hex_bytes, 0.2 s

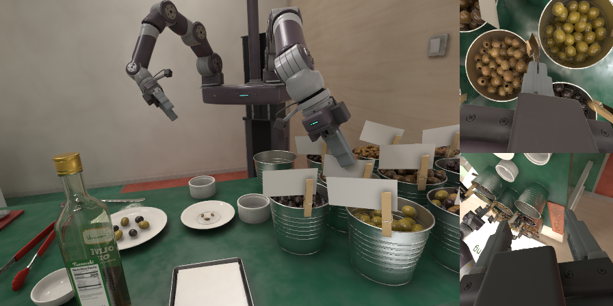R -222 106 920, 60 68 -42, -7 57 82, 72. L 233 183 501, 46 88 -15, -56 16 -81, 0. Camera 376, -2 29 96, 100 7 0

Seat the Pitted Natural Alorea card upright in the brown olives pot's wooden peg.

8008008008008008003A9800800800800800800FFF
